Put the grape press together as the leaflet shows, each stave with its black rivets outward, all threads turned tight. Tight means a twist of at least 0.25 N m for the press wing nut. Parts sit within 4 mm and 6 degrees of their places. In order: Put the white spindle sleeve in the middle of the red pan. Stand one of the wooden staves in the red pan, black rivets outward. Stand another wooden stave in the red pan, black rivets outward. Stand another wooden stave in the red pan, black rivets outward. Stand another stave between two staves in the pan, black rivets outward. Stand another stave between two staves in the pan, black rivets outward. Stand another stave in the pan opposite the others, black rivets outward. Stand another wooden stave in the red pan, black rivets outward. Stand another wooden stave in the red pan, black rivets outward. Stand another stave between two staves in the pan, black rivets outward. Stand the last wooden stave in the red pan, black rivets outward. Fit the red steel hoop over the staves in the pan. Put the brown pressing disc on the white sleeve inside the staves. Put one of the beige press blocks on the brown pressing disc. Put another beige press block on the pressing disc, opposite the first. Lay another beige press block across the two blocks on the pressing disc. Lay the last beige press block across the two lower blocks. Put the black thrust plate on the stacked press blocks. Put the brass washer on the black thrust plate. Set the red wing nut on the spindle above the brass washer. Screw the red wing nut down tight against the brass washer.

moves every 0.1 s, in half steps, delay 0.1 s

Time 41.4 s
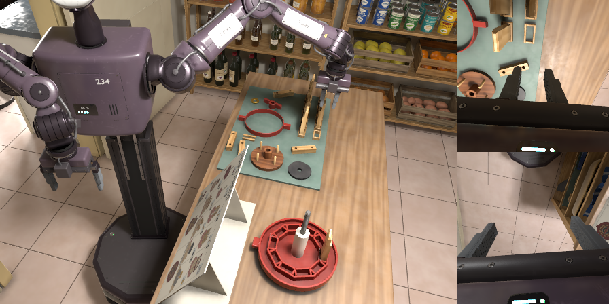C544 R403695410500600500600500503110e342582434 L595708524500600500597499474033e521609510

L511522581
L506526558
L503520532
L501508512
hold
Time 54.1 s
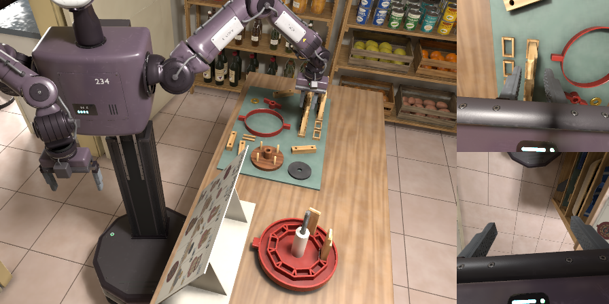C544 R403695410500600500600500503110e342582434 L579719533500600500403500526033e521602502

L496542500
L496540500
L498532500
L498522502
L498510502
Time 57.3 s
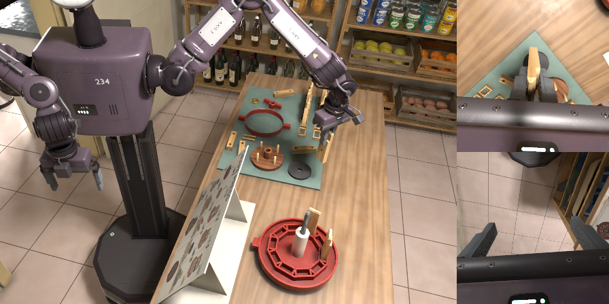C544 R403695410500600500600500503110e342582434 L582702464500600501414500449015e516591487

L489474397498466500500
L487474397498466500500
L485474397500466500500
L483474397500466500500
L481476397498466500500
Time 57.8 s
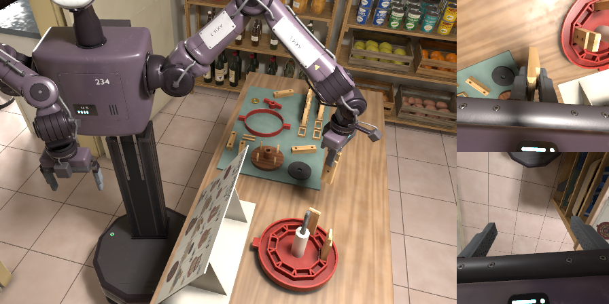C544 R403695410500600500600500503110e342582434 L579695435500600501436501423015e520593478

L477476398498466500500
L473476398500466500500
L469478399500466500500
L465480399500466498500
L461482402500466498500
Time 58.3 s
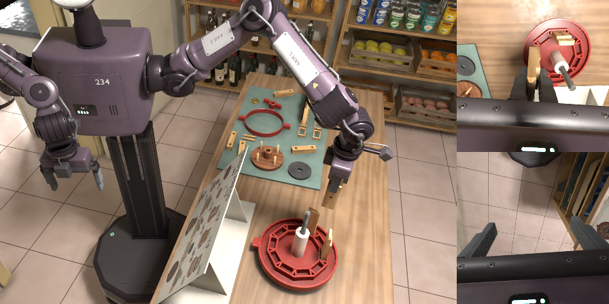C544 R403695410500600500600500503110e342582434 L573689405500600501465500406015e522597462

L456486404498466500500
L446492413498468500500
L444500426498470500500
L452512447498474500500
L467522471500482500500
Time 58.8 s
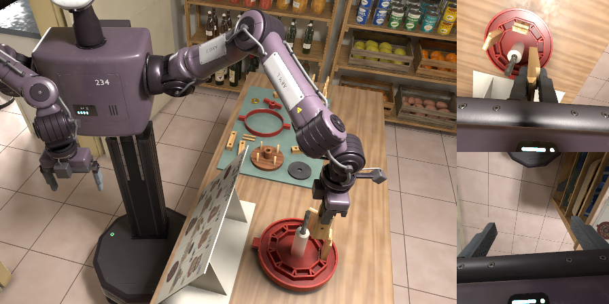C544 R403695410500600500600500503110e342582434 L560687379500600500496500400015e518601445

L483516490500490500500
hold
hold
hold
L496496502
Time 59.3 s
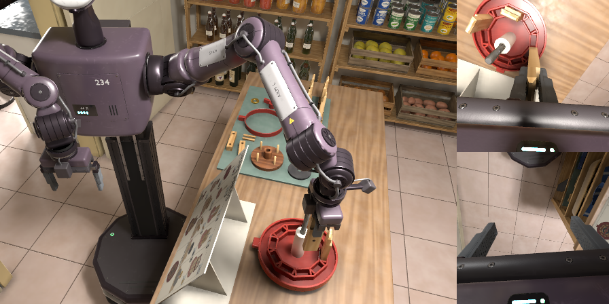C544 R403695410500600500600500503110e342582434 L556691375500600501505501400015e518603442

hold
hold
L496496502
hold
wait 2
L500520504
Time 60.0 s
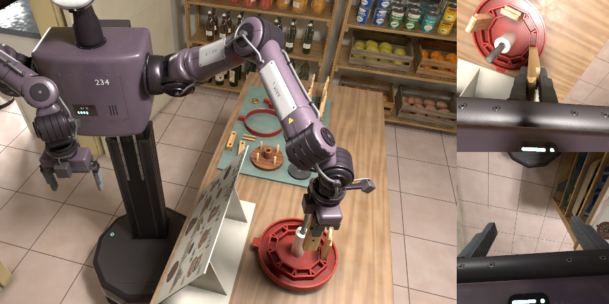C544 R403695410500600500600500503110e342582434 L556690375500600501505501400015e518602442

L502546504498500500500
L502566504
L500574502
L498576502
L496572502
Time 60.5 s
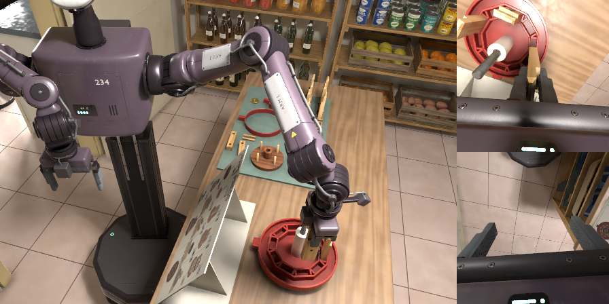C544 R403695410500600500600500503110e342582434 L556704375499600500505500400015e522609441

L496556502
L498540502
L498528502
L496520504
L498514502
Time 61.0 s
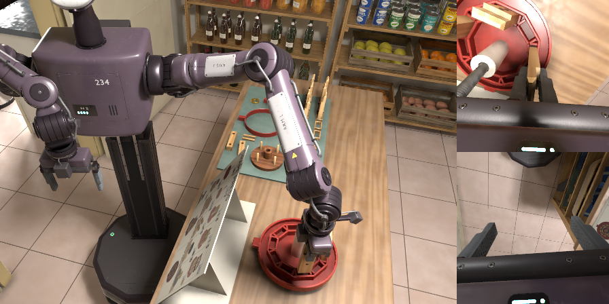C544 R403695410500600500600500503110e342582434 L556720375500600500505500400015e525616439

L498514502
L498516502
L496520504
L496518502
L498512502
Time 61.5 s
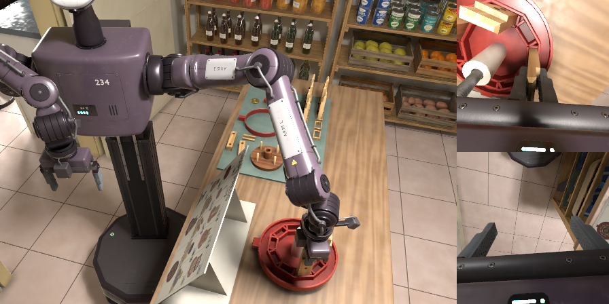C544 R403695410500600500600500503110e342582434 L556725375500600500505500400015e526619438

L498504502
hold
hold
hold
L498502502500500500514
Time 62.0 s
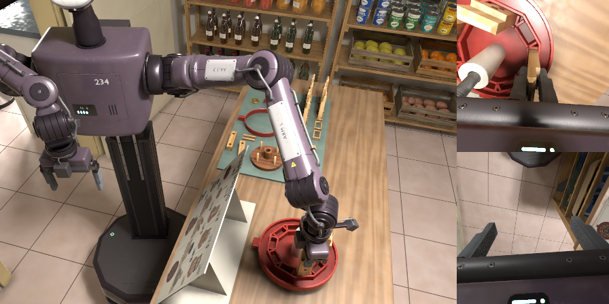C544 R403695410500600500600500503110e342582434 L556726375500600500505500400015e526620437

hold
hold
hold
L498502504
hold
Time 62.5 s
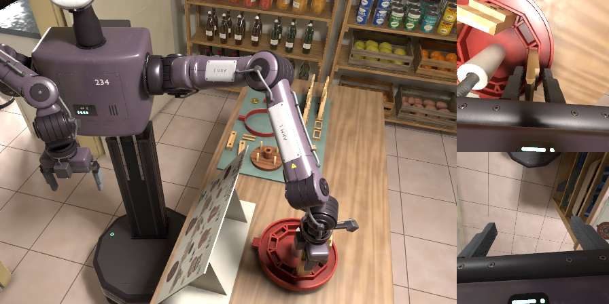C544 R403695410500600500600500503110e342582434 L556727375500600500505500400029e526620437

L496484504
L496464502
L498448502
L498444502
L500442504500502500500
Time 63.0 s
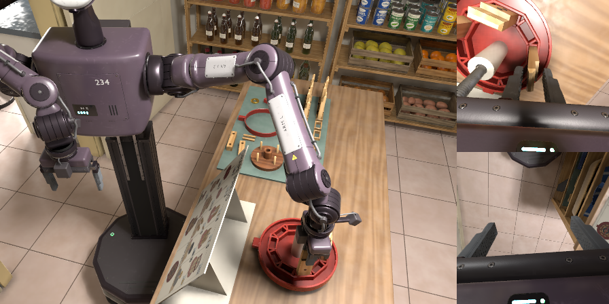C544 R403695410500600500600500503110e342582434 L557719375500600500505500400029e525616439

L503442506500506500500
L516448522500512500500
L537458548500520500500
L550470573500526500504
L550482589502530500500
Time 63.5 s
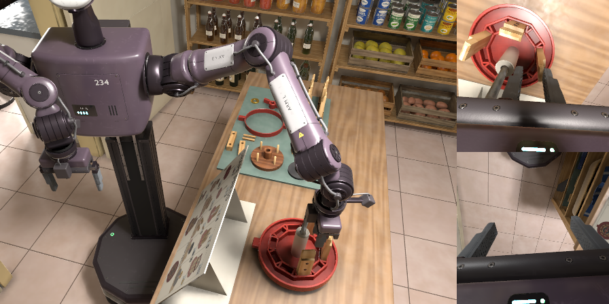C544 R403695410500600500600500503110e342582434 L563706382500600499493499400029e525609445

L544488596502530500500
L537490599500530500500
L531492599500532500500
L527496602502532500500
L525496604502530500500
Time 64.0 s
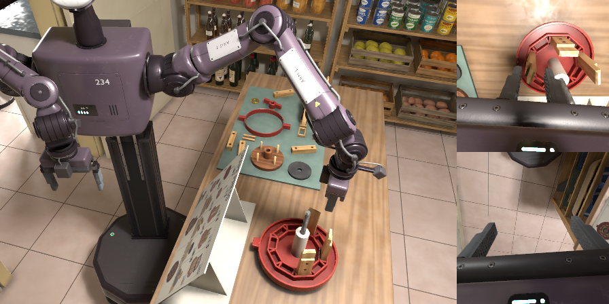C544 R403695410500600500600500503110e342582434 L574704408499600500463500407033e527604462

L523498604500530500500
L521498604500532498500
L517500607500532498500
L513498605500530500500
L511500605502530500500
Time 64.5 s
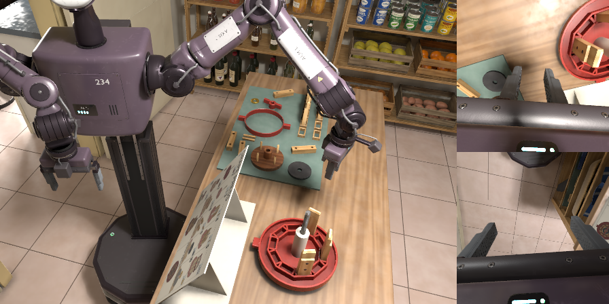C544 R403695410500600500600500503110e342582434 L581704437500600500437500422033e524598478

L511500605502530500500
L509502606500530500500
L509502606500532500500
L507502606500532500500
L505502606500530500500
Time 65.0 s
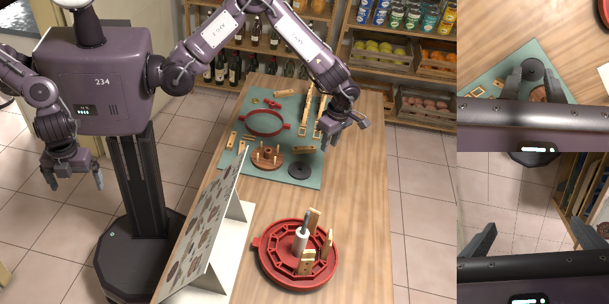C544 R403695410500600500600500503110e342582434 L584705466500600500417500444033e519594487

L503502606500530500500
L501504606500530500500
L501504606500530498500
L501504606500532498500
L499506607500532500500
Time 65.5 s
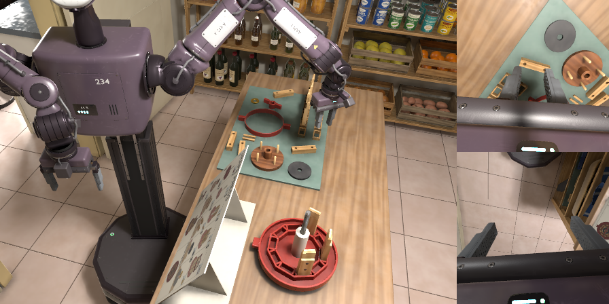C544 R403695410500600500600500503110e342582434 L585706495500600500404500471033e516593492

L497506607500530500500
L497508605500530500500
L497510605500532500500
L495510605500532500500
L493512603500530500500
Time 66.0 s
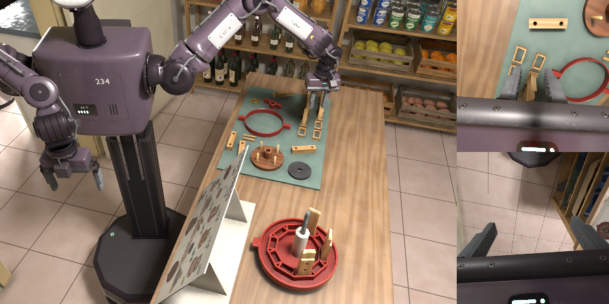C544 R403695410500600500600500503110e342582434 L585709525500600500400500502033e518597497

L495514599502528498500
L493518583502524498500
L494522561500518500500
L496518537500512500500
hold
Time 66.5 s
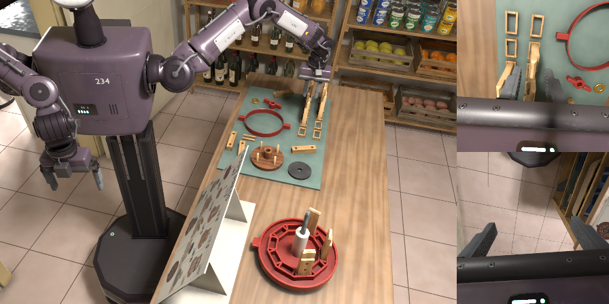C544 R403695410500600500600500503110e342582434 L584714547500600500403500524033e522606506

hold
L496498500
hold
hold
hold
L502500502
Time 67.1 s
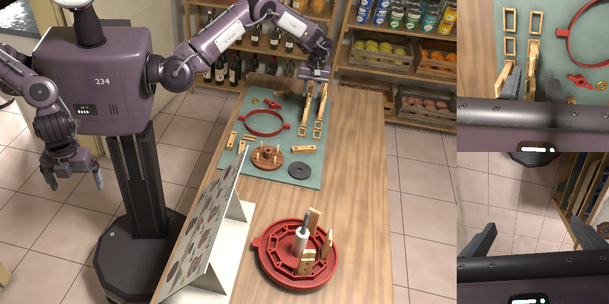C544 R403695410500600500600500503110e342582434 L583715547500600500403500525033e522607506

hold
hold
hold
L494516503
L492532505
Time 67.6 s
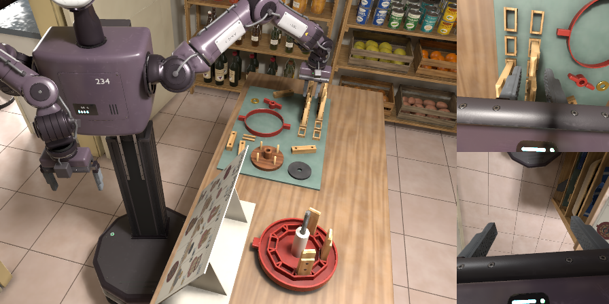C544 R403695410500600500600500503110e342582434 L584716548500600500403500525033e523609507

L496540502
L498542502
L498544502
L498538502
L498530500
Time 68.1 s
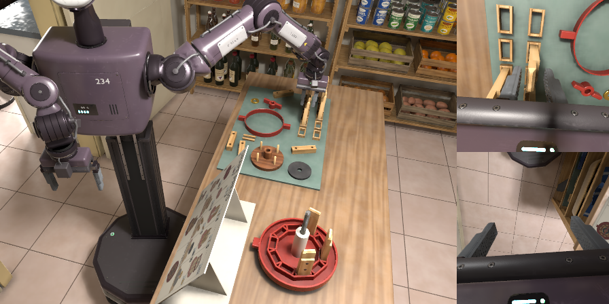C544 R403695410500600500600500503110e342582434 L584727548500600500403500525033e525614509

L496522500
L496512500
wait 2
L498498500500500500467
hold
L498498502
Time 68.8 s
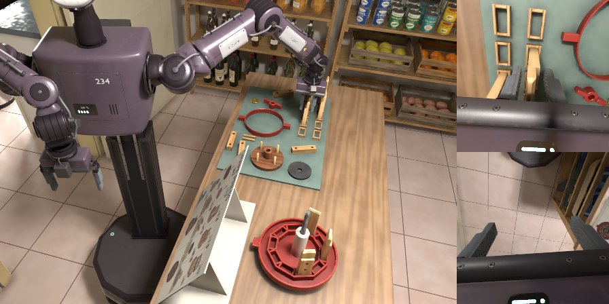C544 R403695410500600500600500503110e342582434 L583732548500600500403500525033e526618509

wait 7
L498498500
hold
L498498500
hold
hold
L498476500
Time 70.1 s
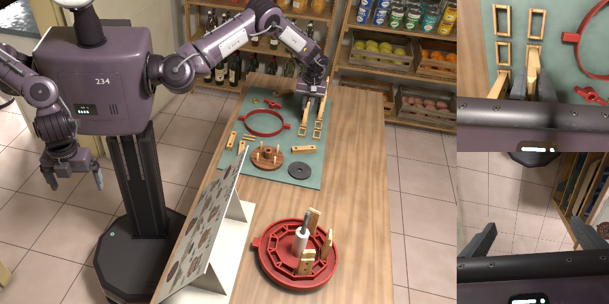C544 R403695410500600500600500503110e342582434 L583732548500600500403500525015e526618509

L498454498500498500500
L502446480500488500500e485464492
L507450457500478500500e485462488
L513456436500470500500e491464477
L514464422498464500500e495468470
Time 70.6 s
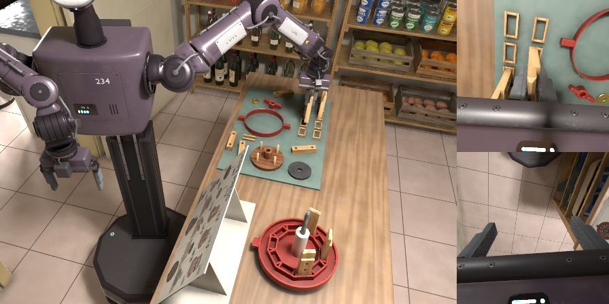C544 R403695410500600500600500503110e342582434 L585721543500600501401500516015e523610507

L513468416498462500500e493472473
L513470414500462500500
L509472415500464500500
L507474413498464500500
L507474413498462500500
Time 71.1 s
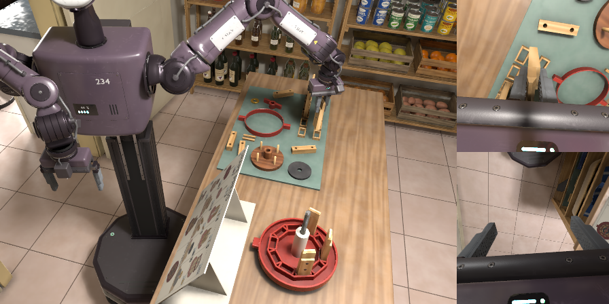C544 R403695410500600500600500503110e342582434 L589713519500600501402500481015e521601499

L505474413500462500500
L501476411500464500500
L501476411500464500500
L499478412498462500500
L497478412498462500500
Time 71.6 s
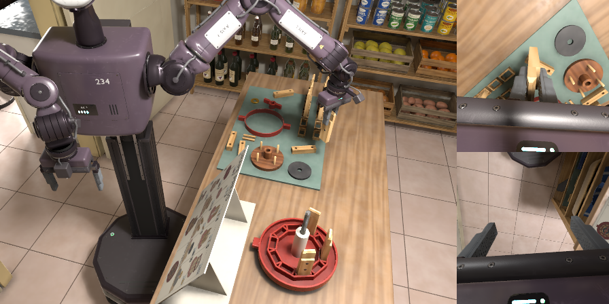C544 R403695410500600500600500503110e342582434 L590706492500600500417500444015e519596493

L495478412500464500500
L495478412500464500500e509504487
L493480412500464500500
L491480413500464500500
L489480413500462500500
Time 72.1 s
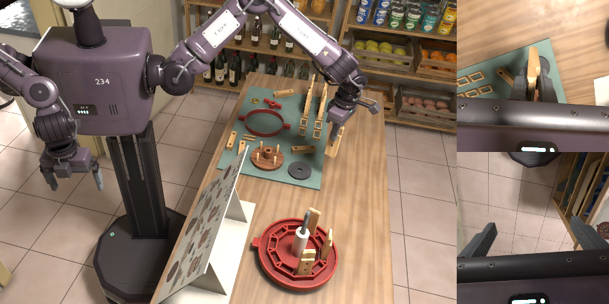C544 R403695410500600500600500503110e342582434 L590701469500600500439500421015e520596490

L488480411498462500500
L486480411498464500500
L485480413500464500500
L481482414500462500500
L481482414500462500500
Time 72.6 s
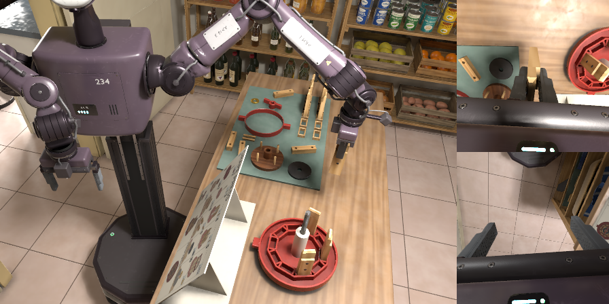C544 R403695410500600500600500503110e342582434 L587696444500600500471500404015e523598483

L479482414500464500500
L477482414498464500500
L475484414498464498500
L475484414500462500500
L473486414500462500500
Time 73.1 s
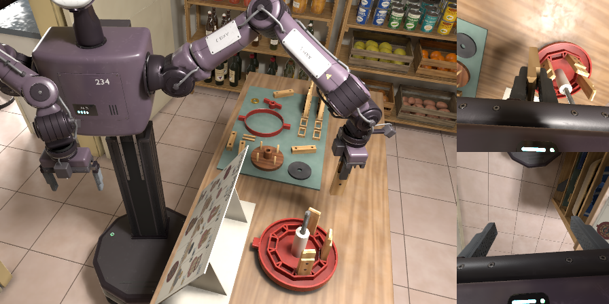C544 R403695410500600500600500503110e342582434 L581691419500600500507500400015e526601471

L469488415500464500500
L467488415500464500500
L467488415498464500500
L463492417498464498500
L464498423498464498500
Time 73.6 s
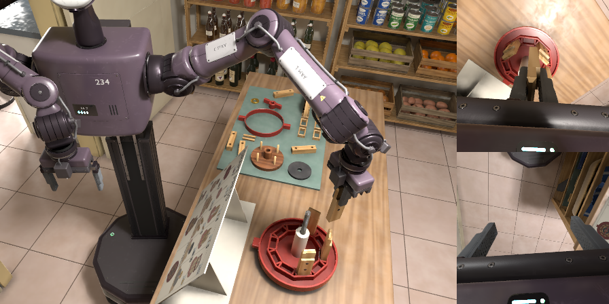C544 R403695410500600500600500503110e342582434 L574688394500600500542501409015e525604453

L469508439498470500500
L475514458500478500500
L486510481500488500500
hold
L498496504498500500500
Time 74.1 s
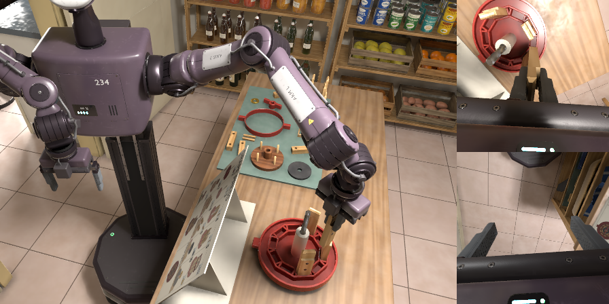C544 R403695409500600500600500503110e342582434 L567691379500600501563500422015e522608442

hold
hold
L496498502
L498510502
L498532502
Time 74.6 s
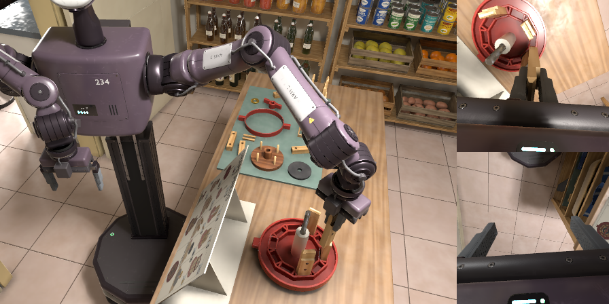C544 R403695410500600500600500503110e342582434 L567691379500600500563500422015e523608442

L498554502
L500570502
L498576504
L496576502
L496564502
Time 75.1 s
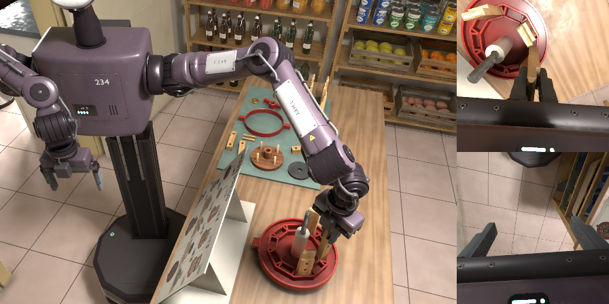C544 R403695410500600500600500503110e342582434 L567707379500600500563500422015e526615442

L496548502
L496534504
L498524504
L498516502
L498512502
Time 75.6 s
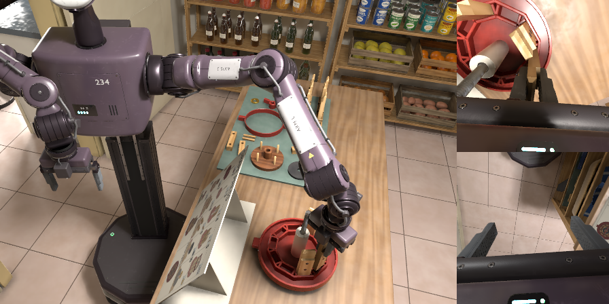C544 R403695410500600500600500503110e342582434 L567720379500600500563500422015e528621440

L498514502
L496518504
L496520504
L498514502
L498508502
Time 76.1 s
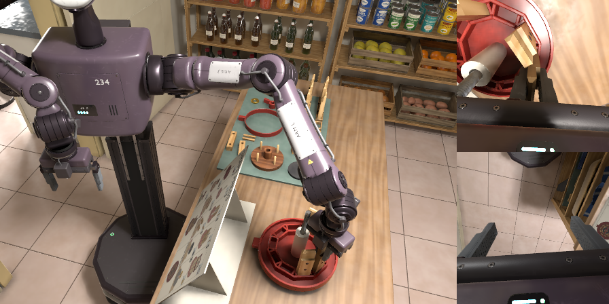C544 R403695410500600500600500503110e342582434 L567726379500600500563500422015e529624440

hold
hold
hold
L498502502500500500514
hold
